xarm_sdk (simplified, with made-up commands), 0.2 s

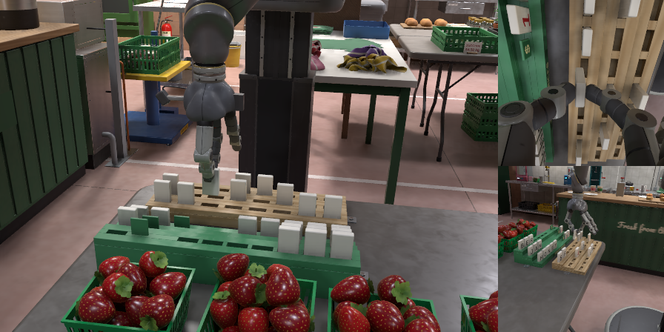R 552 -35 121, 0 0 -100, -100 -3 0, 8, tips 0 -18 176, 30 115 165, 0 14 179, -30 117 164. Base. Camera 1423 217 500, -91 -18 -38, -20 98 2
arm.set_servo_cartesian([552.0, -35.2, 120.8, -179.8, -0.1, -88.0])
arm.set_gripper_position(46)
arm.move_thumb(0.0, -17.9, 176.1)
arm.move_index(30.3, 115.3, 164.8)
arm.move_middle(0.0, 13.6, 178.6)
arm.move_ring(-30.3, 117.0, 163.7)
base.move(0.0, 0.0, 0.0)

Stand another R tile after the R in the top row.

arm.set_servo_cartesian([583.8, -11.8, 133.7, -180.0, -0.1, -88.0])
arm.set_gripper_position(0)
arm.move_thumb(0.0, -14.6, 175.1)
arm.move_index(30.3, 114.0, 165.9)
arm.move_middle(0.0, 8.4, 177.1)
arm.move_ring(-30.3, 117.8, 163.4)
base.move(-0.2, 0.0, 0.0)
